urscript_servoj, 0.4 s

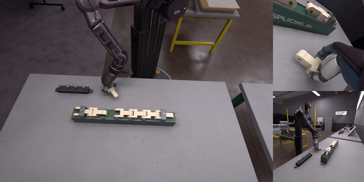R joints 61 110 -114 122 26 -62 134, 173 -525 29, 0 0 -100, 4 -100 0, 37, tips 13 15 104, 20 64 105, 5 64 105, -8 34 51, -18 33 46. Torso joints 719. Base. Camera 596 -697 739, -39 34 -86, 62 79 3
servoj([1.0674, 1.9264, -1.9950, 2.1366, 0.4477, -1.0834, 2.3419])
rq_move(140)
set_thumb([0.013, 0.015, 0.104])
set_index([0.020, 0.064, 0.105])
set_middle([0.005, 0.064, 0.105])
set_ring([-0.008, 0.034, 0.051])
set_little([-0.018, 0.033, 0.046])
set_torso([0.719])
set_base([0.000, 0.000, 0.0000])

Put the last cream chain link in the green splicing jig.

servoj([1.0327, 2.0252, -1.6945, 2.1252, 0.7495, -1.0911, 1.8924])
rq_move(187)
set_thumb([0.015, 0.039, 0.098])
set_index([0.019, 0.051, 0.103])
set_middle([0.005, 0.052, 0.102])
set_ring([-0.008, 0.034, 0.049])
set_little([-0.018, 0.033, 0.044])
set_torso([0.716])
set_base([0.000, 0.000, -0.0005])
